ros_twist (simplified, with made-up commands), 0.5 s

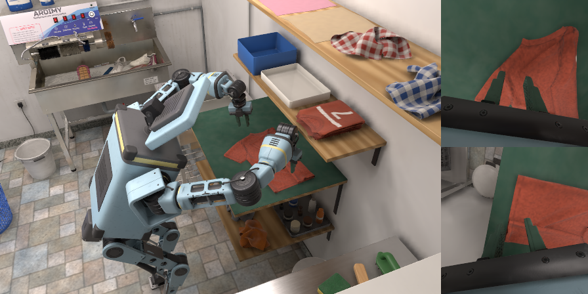R 636 -199 1011, 12 4 -99, -52 85 -3, 35. L 584 196 996, 14 -4 -99, 85 -51 14, 33. Base. Camera 45 -1213 2092, 21 74 -64, 95 -32 -5

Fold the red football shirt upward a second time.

right_twist: {linear: {x: -0.076, y: -0.017, z: 0.041}, angular: {x: -0.11, y: 0.20, z: 0.41}}
right_gripper: {position: 0.037}
left_twist: {linear: {x: -0.112, y: -0.005, z: 0.028}, angular: {x: 0.10, y: 0.21, z: -0.41}}
left_gripper: {position: 0.036}
cmd_vel: {linear: {x: 0.000, y: 0.000}, angular: {z: 0.000}}
